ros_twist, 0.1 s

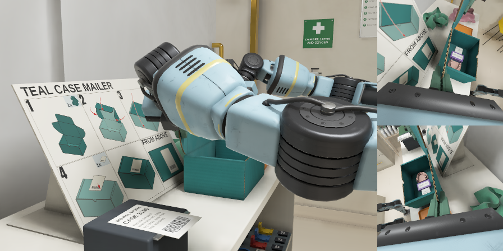R 668 -260 158, 20 72 -66, 96 -27 0, 2. L 686 54 155, 12 -75 -66, -99 -15 0, 2. Base. Camera 399 792 295, 34 -93 -16, -94 -34 0

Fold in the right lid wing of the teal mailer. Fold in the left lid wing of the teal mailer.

right_twist: {linear: {x: -0.014, y: 0.007, z: -0.001}, angular: {x: 0.01, y: 0.00, z: -0.29}}
right_gripper: {position: 0.000}
left_twist: {linear: {x: -0.022, y: -0.003, z: -0.002}, angular: {x: 0.00, y: -0.01, z: 0.31}}
left_gripper: {position: 0.000}
cmd_vel: {linear: {x: 0.000, y: 0.000}, angular: {z: 0.00}}
